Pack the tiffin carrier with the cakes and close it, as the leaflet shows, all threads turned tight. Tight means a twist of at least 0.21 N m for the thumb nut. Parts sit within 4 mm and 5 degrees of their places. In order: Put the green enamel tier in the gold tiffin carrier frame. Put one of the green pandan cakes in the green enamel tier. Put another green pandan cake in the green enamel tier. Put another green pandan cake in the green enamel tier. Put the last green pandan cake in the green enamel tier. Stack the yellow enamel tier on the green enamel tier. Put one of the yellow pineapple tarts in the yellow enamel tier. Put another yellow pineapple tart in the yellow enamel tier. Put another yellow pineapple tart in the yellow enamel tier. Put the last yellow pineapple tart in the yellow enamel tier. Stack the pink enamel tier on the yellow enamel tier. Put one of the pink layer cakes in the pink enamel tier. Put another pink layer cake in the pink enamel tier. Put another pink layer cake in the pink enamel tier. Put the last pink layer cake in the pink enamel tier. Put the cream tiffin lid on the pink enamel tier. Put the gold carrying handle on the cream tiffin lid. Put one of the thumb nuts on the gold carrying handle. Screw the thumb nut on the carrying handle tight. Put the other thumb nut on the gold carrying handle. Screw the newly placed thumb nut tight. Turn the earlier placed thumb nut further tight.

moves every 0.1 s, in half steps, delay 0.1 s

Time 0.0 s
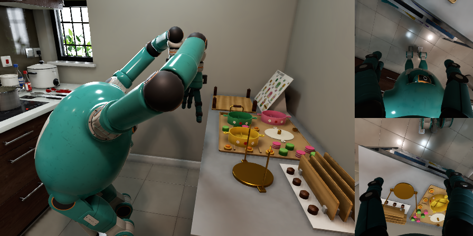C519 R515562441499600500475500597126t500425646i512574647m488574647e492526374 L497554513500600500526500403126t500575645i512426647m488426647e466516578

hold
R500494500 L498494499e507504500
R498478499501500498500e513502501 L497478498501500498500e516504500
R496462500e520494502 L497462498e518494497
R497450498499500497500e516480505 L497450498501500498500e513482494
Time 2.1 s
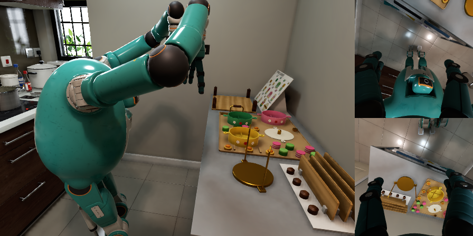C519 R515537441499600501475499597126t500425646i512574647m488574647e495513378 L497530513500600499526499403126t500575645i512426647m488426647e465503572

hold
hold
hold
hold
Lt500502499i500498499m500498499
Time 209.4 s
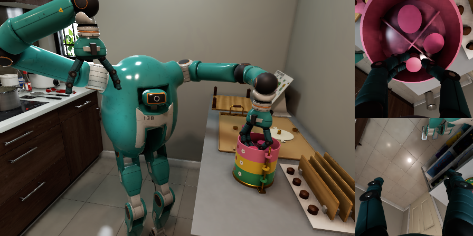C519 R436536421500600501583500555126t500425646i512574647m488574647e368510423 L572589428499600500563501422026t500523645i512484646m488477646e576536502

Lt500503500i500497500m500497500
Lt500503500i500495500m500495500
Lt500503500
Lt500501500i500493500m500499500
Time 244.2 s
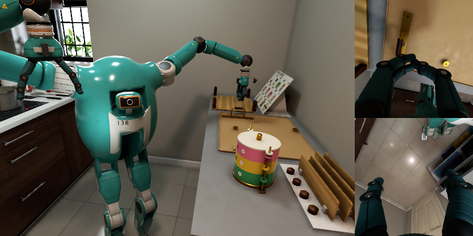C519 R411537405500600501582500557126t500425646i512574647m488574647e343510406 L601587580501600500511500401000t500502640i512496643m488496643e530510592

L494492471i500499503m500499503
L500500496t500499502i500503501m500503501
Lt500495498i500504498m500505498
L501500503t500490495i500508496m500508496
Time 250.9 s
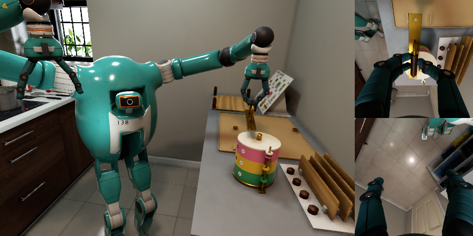C519 R410536405500600501582500557126t500425646i512574647m488574647e343510407 L574554456499600500598501480010t500514645i512487646m488488647e561520527

L478500400498470499500
L484506422498474499500
L490516452499482497500
L496512476498492499500
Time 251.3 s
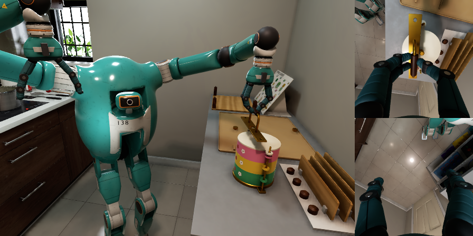C519 R410536405500600501582500557126t500425646i512574647m488574647e343510406 L570556437499600501600501500010t500514645i512487646m488488647e557518508

hold
hold
hold
L516498505498500499500
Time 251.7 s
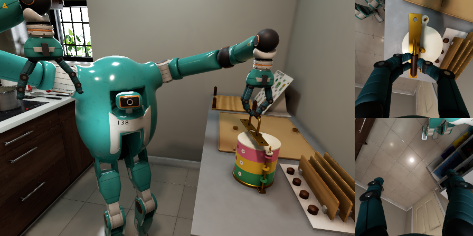C519 R411536405500600501582500557126t500425646i512574647m488574647e343510406 L570557435500600500600500502010t500514645i512487646m488488647e556519505

L530498509
L533500511499498497500
L528504508
L517508506498500499500
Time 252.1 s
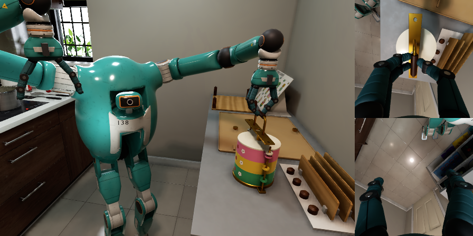C519 R411536405500600501582500557126t500425646i512574647m488574647e343510406 L576557437501600499600499503010t500514645i512487646m488488647e556519506

L508512502
hold
hold
hold
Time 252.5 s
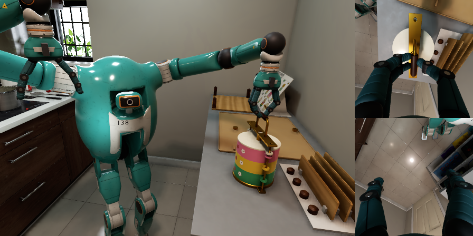C519 R411536405500600501582500557126t500425646i512574647m488574647e343510406 L578559437501600499600499503010t500514645i512487646m488488647e557520507

L498502499
L498508499
L500510500
L502508501498500499500
L499506502
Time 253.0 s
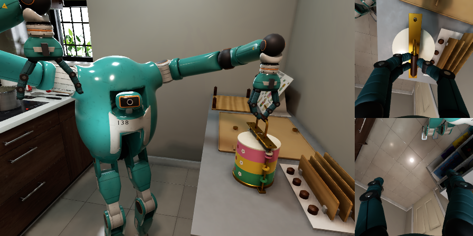C519 R411536405500600501582500557126t500425646i512574647m488574647e343510406 L577560437501600499600499503010t500514645i512487646m488488647e557521507

L499506502
L500504500
hold
hold
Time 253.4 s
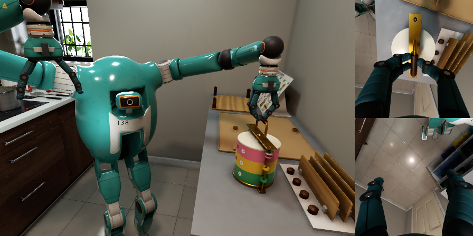C519 R411536405500600501582500557126t500425646i512574647m488574647e343510406 L577562437502600498600498503010t500514645i512487646m488488647e558521508

L500508500
L500516500500502500500
L500518500
L501514498499500502500
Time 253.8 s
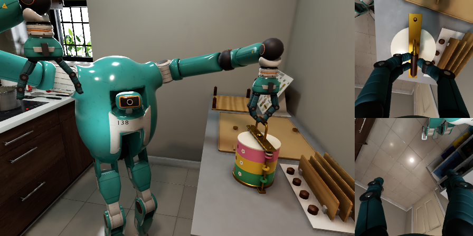C519 R411536405500600501582500557126t500425646i512574647m488574647e343510406 L577564437502600498600498502010t500514645i512487646m488488647e558522508

L500508500
hold
hold
hold
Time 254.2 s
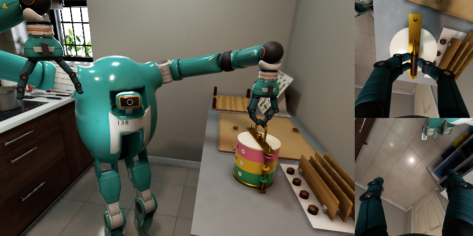C519 R411536405500600501582500557126t500425646i512574647m488574647e343510406 L577566437501600498600499502010t500514645i512487646m488488647e558523508

Lt500490496i500508497m500509497
Lt500500501i500501500m500501500
Lt500501500i500499500m500498500
Lt500502500i500497500m500497500
Lt500503499i500496499m500496499
Lt500508500i500491500m500491500
Lt500511500i500489500m500489500
L500500500t500508500
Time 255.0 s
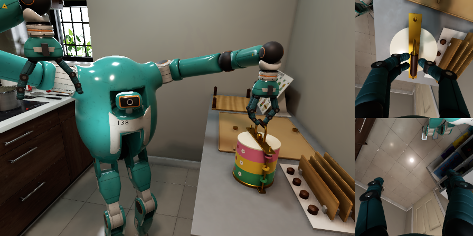C519 R411537405500600501582500557126t500425646i512574647m488574647e343510406 L577566437501600498600499502020t500519645i512482646m488483647e558523508

hold
hold
L500492500
L500478500
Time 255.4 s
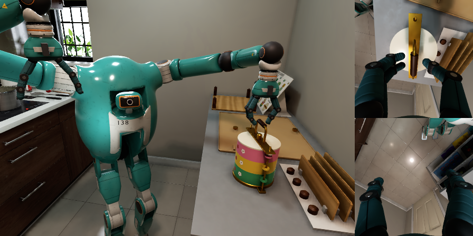C519 R411536405500600501582500557126t500425646i512574647m488574647e343510406 L577566437501600498600499502036t500527645i512474647m488474647e558523508

L500464500
L500458500
L498468499
L500486500
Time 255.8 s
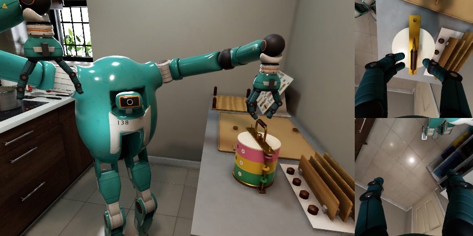C519 R410536405500600501582500557126t500425646i512574647m488574647e343510406 L577559437501600497600499502036t500527645i512474647m488474647e557520507

hold
hold
hold
L502500527
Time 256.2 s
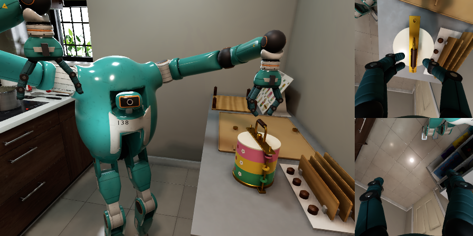C519 R411536405500600501582500557126t500425646i512574647m488574647e343510406 L577557437501600498600499502036t500527645i512474647m488474647e557520507

L504502559
L508508587502500501500
L509514601
L509522606502498501500
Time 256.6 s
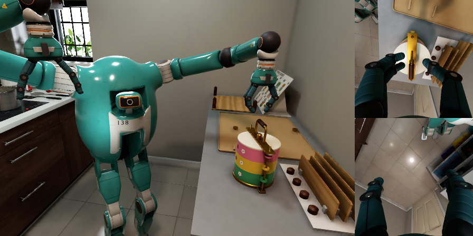C519 R411536405500600501582499557126t500425646i512574647m488574647e343510406 L579558451501600498600499502036t500527645i512474647m488474647e560520518

L508528603
L509534601
L509538601501500503500
L508544598
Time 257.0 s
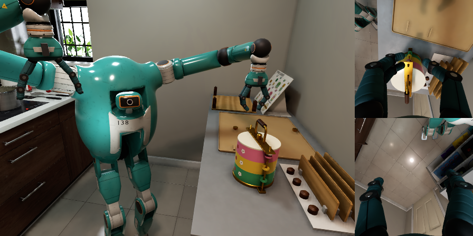C519 R411536405500600501582499557126t500425646i512574647m488574647e343510406 L581565474501600498600499503036t500527645i512474647m488474647e562521542

L508550596501498503500
L507554593
L507556593
L508558591
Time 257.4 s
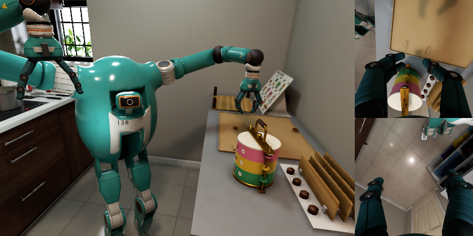C519 R411536405500600501582499557126t500425646i512574647m488574647e343510406 L583576495501600499600500504036t500527645i512474647m488474647e557521563

L508560591500498500500
L506558590
L506558590
L507558589
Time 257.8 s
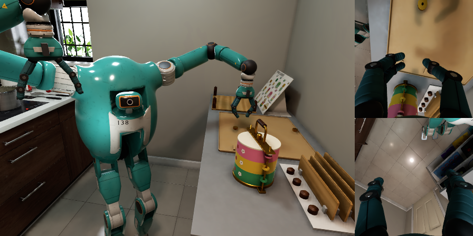C519 R411536405500600501582499557126t500425646i512574647m488574647e343510406 L585589515501600499600499505036t500527645i512474647m488474647e548517577

L509560590502498501500e470492533
L508560591
L508556587
L505548573
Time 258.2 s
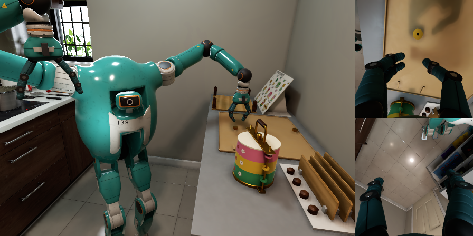C519 R411536405500600501582500557126t500425646i512574647m488574647e343510407 L587602535500600500600500505036t500527645i512474647m488474647e541514584

L504534551
L502516527
hold
L500500500
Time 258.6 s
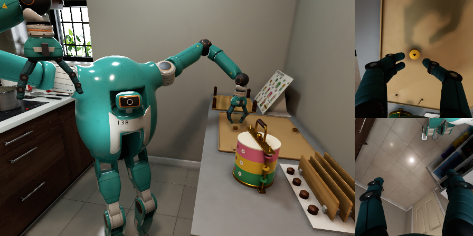C519 R411536405500600501582500557126t500425646i512574647m488574647e343510407 L587608544500600500600500505036t500527645i512474647m488474647e539513586

hold
L500504500
L503520502500498500500
L505536503
L503542502
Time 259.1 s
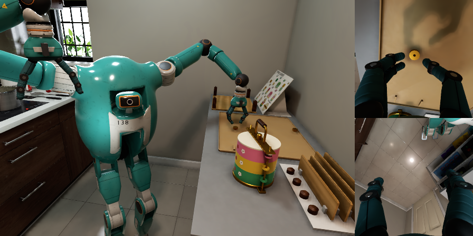C519 R410536405500600501582500557126t500425646i512574647m488574647e343510407 L588610544500600500600500506036t500527645i512474647m488474647e539514586

L502538501
L502522501
L500508500
hold
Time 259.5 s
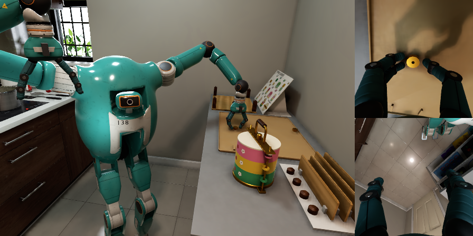C519 R411536405500600501582500557126t500425646i512574647m488574647e343510407 L588618545500600500600500506036t500527645i512474647m488474647e543516583

hold
Lt500496500i500504500m500505500
Lt500495500i500505500m500506500
Li500505500
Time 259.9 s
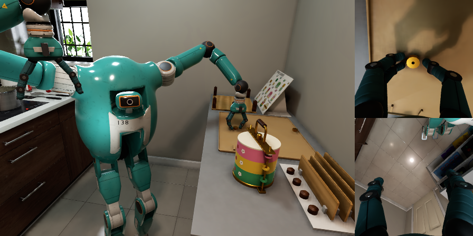C519 R411536405500600501582500557126t500425646i512574647m488574647e343510407 L588618545500600500600500506033t500525645i512475647m488476647e543516583

Lt500495500i500505500m500506500
Lt500495500i500505500m500506500
Lt500495500i500505500m500506500
Lt500501500i500505500m500501499
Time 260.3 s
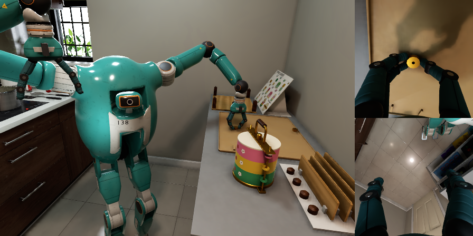C519 R410536405500600501582500557126t500425646i512574647m488574647e343510407 L588618545500600500600500506022t500520646i512481647m488481647e543516583

Lt500501500i500505500
Li500505500
Lt500498500i500501500m500501500
Lt500493498i500503499m500505499
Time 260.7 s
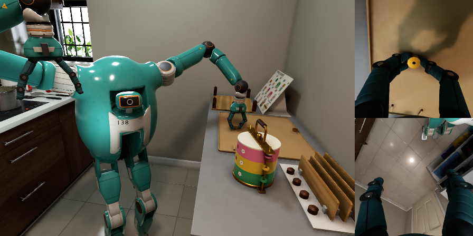C519 R410536405500600501582500557126t500425646i512574647m488574647e343510407 L588618545500600500600500506021t500522646i512485647m488482646e542516583

Lt500490497i500504498m500507498
L501496498i500505498
L500474496500496500500t500490496i500506497m500508497
L504452486500490500500t500489496i500508497m500510497
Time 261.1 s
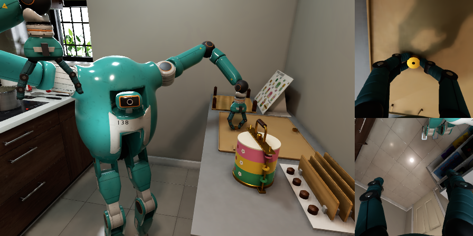C519 R411536405500600501582500557126t500425646i512574647m488574647e343510407 L588617545500600500600500507018t500519645i512485647m488482647e542516583

L509446454502484501500
L514450422502478501500t500489496
L518456408500474500500t500487495i500509497m500511496
L520458405500472500500t500486494i500510496m500513495
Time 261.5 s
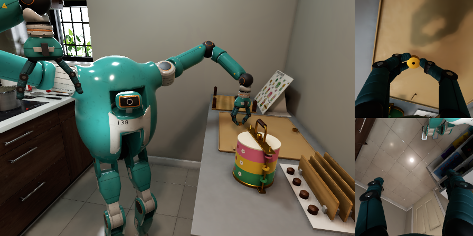C519 R410536405500600501582500557126t500425646i512574647m488574647e343510407 L590606533500600500598500520018t500519645i512486646m488482647e543515582

L516458404500472500500t500485494i500511496
L511456404500472500500
L507456404500472500500
L501458405500472500500
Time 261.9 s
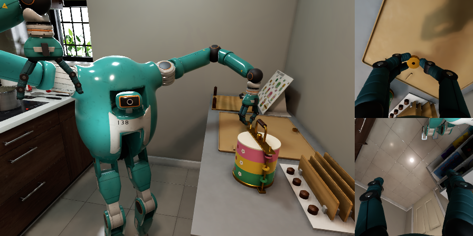C519 R411536405500600501582500557126t500425646i512574647m488574647e343510407 L593596512500600500591500541017t500519645i512486646m488483646e552520573

L494458405500474500500e533510438
L490456405500474500500
L484456404501472498500
L478458405500472500500
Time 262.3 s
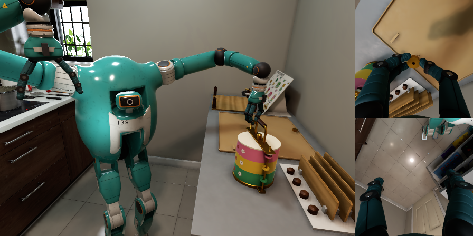C519 R411536405500600501582500557126t500425646i512574647m488574647e343510407 L592587490500600500581500559017t500519645i512486646m488483646e559523559

L476458408500472500500
L473458409500472500500
L469458409500474500500
L467460415498474499500
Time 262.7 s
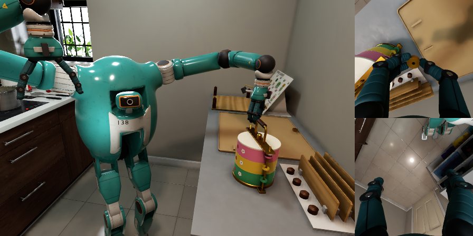C519 R411536405500600501582500557126t500425646i512574647m488574647e343510407 L586578470499600500566500575017t500519645i512486646m488483646e562524542

L472466430499478497500
L482476449501484498500
L491488476
L497498493
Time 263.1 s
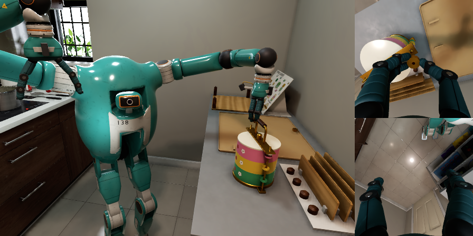C519 R410536405500600501582500557126t500425646i512574647m488574647e343510407 L580571456500600500555499584017t500519645i512486646m488483646e562523528

hold
hold
hold
hold
L491504504499500502500
